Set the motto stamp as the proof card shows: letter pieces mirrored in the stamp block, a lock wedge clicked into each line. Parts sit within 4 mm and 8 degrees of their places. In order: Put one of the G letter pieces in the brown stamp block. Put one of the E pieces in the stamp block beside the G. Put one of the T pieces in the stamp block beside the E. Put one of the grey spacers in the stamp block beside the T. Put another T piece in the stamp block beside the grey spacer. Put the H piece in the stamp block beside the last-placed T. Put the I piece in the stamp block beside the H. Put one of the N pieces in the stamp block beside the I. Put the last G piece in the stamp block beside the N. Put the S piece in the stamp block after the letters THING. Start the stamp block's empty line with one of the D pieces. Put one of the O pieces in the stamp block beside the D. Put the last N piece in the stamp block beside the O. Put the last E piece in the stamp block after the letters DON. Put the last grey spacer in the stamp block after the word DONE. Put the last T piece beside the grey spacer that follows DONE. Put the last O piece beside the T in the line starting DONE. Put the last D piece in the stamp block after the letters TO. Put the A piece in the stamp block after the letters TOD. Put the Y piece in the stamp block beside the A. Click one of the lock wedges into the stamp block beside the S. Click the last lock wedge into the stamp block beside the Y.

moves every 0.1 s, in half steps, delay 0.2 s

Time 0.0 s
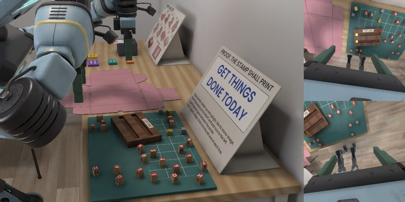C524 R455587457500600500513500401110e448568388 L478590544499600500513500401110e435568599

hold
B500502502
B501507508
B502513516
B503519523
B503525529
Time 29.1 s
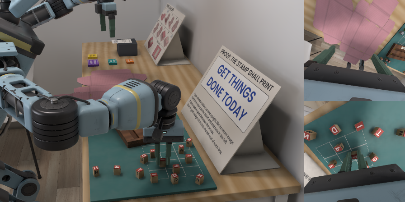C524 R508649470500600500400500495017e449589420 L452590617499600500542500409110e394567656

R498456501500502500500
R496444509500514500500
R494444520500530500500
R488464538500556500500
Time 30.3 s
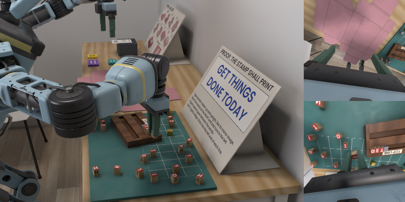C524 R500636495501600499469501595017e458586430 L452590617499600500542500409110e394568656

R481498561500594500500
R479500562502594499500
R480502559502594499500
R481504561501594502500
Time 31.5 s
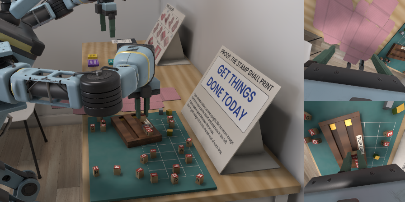C524 R491638522499600499592501540017e470584449 L452590617499600500542500409110e394568656

R502532499502498496500
R502534496502500496500
R504526495
R502516496
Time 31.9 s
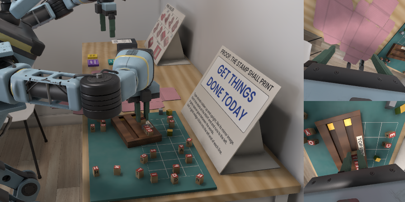C524 R491643522501600500591499541017e469586447 L452590617499600500542500409110e394568656

R502506499500500500513
R500502500
hold
hold
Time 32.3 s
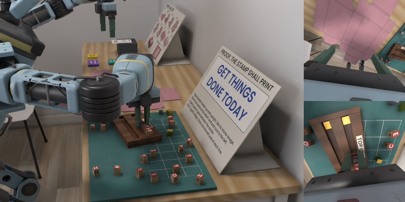C524 R491645522502600500591498541031e469587447 L452590617499600500542500409110e394568656

R500498500
R500490500
R499480498500498500500
R493474485500490500500
R486474469500478500500
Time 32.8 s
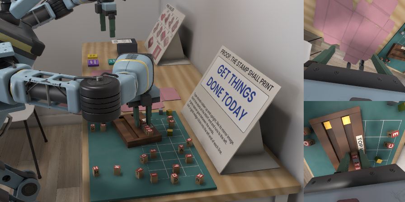C524 R491644522502600501591498541030e469586447 L452590617499600500542500409110e394568656

R471484438500456500500
R456496409498436501500
R449500393498426501500
R447500390500424500500
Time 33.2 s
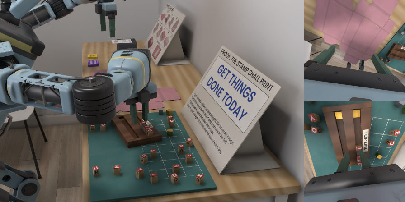C524 R487640512501600501578498562030e462586434 L452590617499600500542500409110e394568656

R447500390500422500500
R447502390498420501500
R449500390498422501500
R449500393498424501500
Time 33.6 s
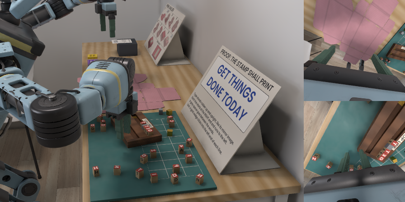C524 R475640487501600502530498595030e440588413 L452590617499600500542500409110e394568656

R453510404498432501500e385514451 Le500498500
R462518418500442500500e398518464
R476520449500462500500
R488518477498480501500
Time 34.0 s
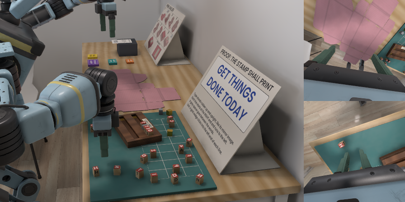C524 R464641465500600502477498597030e415591402 L452590617499600500542500409110e394568656

R498512492
hold
hold
hold
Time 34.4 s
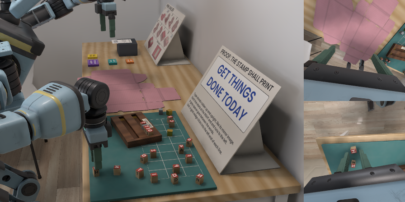C524 R461644460500600501463499593030e411591401 L452590617499600500542500409110e394568656

R500518500499500498500
R499534498498498497500
R499528498
R500516500500500500484
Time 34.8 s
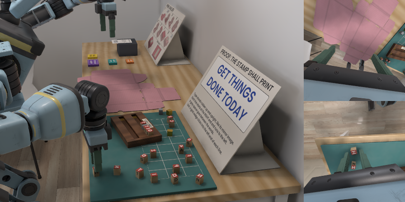C524 R461648460501600500463500593030e411591401 L452590617499600500542500409110e394568656

R500506500
hold
hold
R500496500
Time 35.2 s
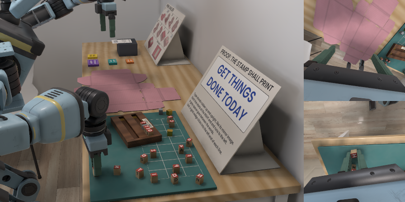C524 R461650460501600500463500593017e411590401 L452590617499600500542500409110e394568656

R500476500
R499454503500498500500
R504442514500490500500
R513442532500478500500
R526464562500458500500
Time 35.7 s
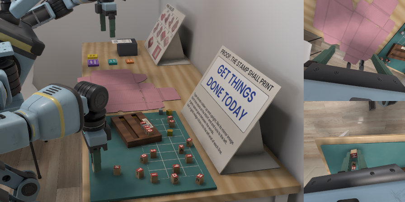C524 R461643460501600501461500592017e412590401 L452590617499600500542500409110e394568656

R537488588500440500500
R544498602500430500500
R547500607500426500500
R546500610500424500500
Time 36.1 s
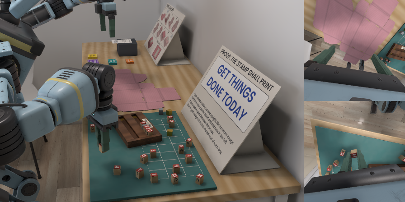C524 R468636475501600501431500572017e434588409 L452590617499600500542500409110e394567656

R545500608502426499500e601486584
R545500608502426499500
R545498608502424499500
R544502607500426500500
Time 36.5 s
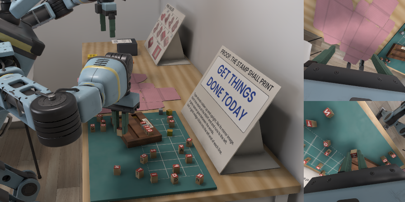C524 R478637499500600501403500523017e457585428 L452590617499600500542500409110e394568656

R542506599500432500500
R531508575502448499500
R519506547502468499500e520498544
R511504522502484499500e508492521
